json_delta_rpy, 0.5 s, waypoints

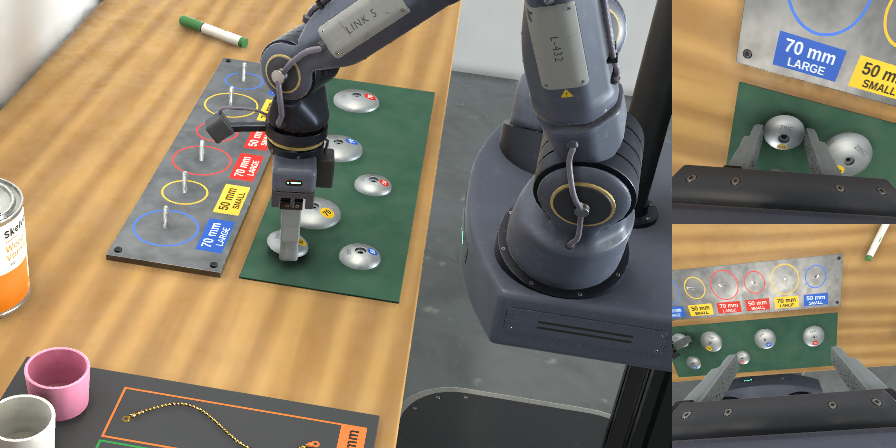R 432 -106 276, 0 0 -100, 0 -100 0, 110. L 385 226 22, -1 0 -100, 17 -98 0, 49. Camera 230 1279 727, 8 -84 -54, -99 -15 9

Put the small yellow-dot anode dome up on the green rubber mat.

{"right": {"position": {"x": 0.0, "y": 0.0, "z": 0.1}, "rotation": {"roll": 0.0, "pitch": -0.1, "yaw": 0.0}}, "left": {"position": {"x": -1.8, "y": 1.2, "z": -5.6}, "rotation": {"roll": -0.3, "pitch": -0.4, "yaw": 0.0}, "grip": 0.37}}
